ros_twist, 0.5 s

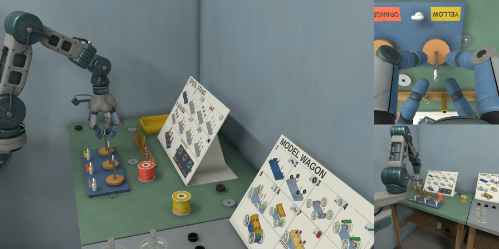R 513 156 905, 1 0 -100, 55 84 1, 44, tips 0 -32 158, 32 0 158, 0 31 158, -31 0 157. Base. Camera 699 -1315 1544, 8 92 -39, 100 -9 0

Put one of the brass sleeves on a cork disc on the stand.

twist: {linear: {x: 0.094, y: 0.116, z: 0.077}, angular: {x: 0.01, y: 0.01, z: 0.08}}
gripper: {position: 0.044}
thumb: {thumb_x: 0.000, thumb_y: 0.000, thumb_z: 0.000}
index: {index_x: 0.000, index_y: 0.000, index_z: 0.000}
middle: {middle_x: 0.000, middle_y: 0.000, middle_z: 0.000}
ring: {ring_x: 0.000, ring_y: 0.000, ring_z: 0.000}
cmd_vel: {linear: {x: 0.000, y: 0.000}, angular: {z: 0.000}}
